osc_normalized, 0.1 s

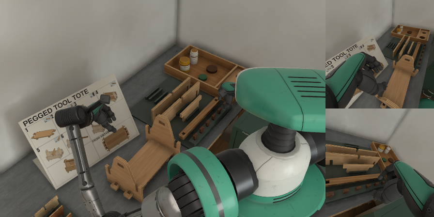R 464 -207 187, 19 10 -98, 96 -24 16, 20, tips 15 22 125, 15 71 125, 6 44 74, -10 40 66, -21 39 59. L 438 270 317, -13 -48 -87, -97 26 1, 34, tips 15 -23 124, 21 -71 125, 4 -71 125, -12 -72 122, -27 -74 109. Base. Camera -311 471 1131, 63 -33 -70, -46 -89 0

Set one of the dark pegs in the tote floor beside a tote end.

[0.023, -0.005, -0.025, 0.039, -0.003, -0.100, 0.58, 0.000, 0.000, 0.000, 0.000, 0.000, 0.000, 0.000, 0.000, 0.000, 0.000, 0.000, 0.000, 0.000, 0.000, 0.000, 0.000, 0.000, 0.000, 0.000, 0.000, 0.000, 0.30, 0.000, 0.000, 0.000, 0.000, 0.000, 0.000, 0.000, 0.000, 0.000, 0.000, 0.000, 0.000, 0.000, 0.000, 0.000, 0.000, 0.000, 0.000]
